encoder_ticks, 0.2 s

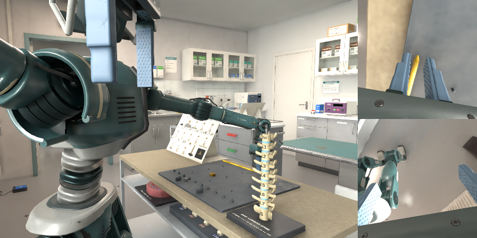R joints 29 121 2 118 -49 104 -155, 258 -384 1255, 0 0 -100, 0 -100 0, 110. L joints 75 44 -92 28 -85 75 -67, 550 532 882, 0 0 -100, -77 -64 0, 20. Torso joints 453. Base. Camera 354 -647 1233, -16 98 -10, 99 16 -1
2373,3425,2074,3388,1491,3229,290,110,2902,2549,1006,2369,1085,2902,1291,20,453,0,0,2048

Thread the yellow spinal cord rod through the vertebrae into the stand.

2373,3425,2074,3387,1491,3229,289,110,2890,2539,1010,2348,1090,2891,1280,18,453,0,0,2048
